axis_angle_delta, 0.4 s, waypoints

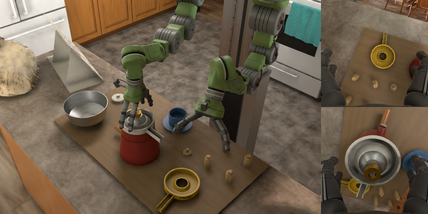R 617 28 198, 1 -1 -100, -94 -35 0, 126, tips 19 -82 141, 18 82 142, -18 81 142, -18 -82 142. L 581 316 234, 56 18 -81, 28 -96 -1, 126, tips 18 90 136, 18 -91 136, -18 -91 136, -18 90 136. Base. Camera 1249 840 1057, -53 -57 -63, -72 69 -1

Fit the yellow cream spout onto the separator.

right position: -0.5 -4.5 3.9; rotation: -0.43 -0.44 0.79 12.5; gripper: 12.3; thumb: 0.0 1.4 0.5; index: 0.0 -1.4 0.4; middle: 0.0 -1.4 0.4; ring: 0.0 1.4 0.4
left position: 2.3 -1.4 -4.0; rotation: -0.01 0.77 -0.64 15.4; thumb: 0.0 -0.7 0.5; index: 0.0 0.9 0.5; middle: 0.0 0.9 0.5; ring: 0.0 -0.8 0.5
base: 0.0 0.0 0.0
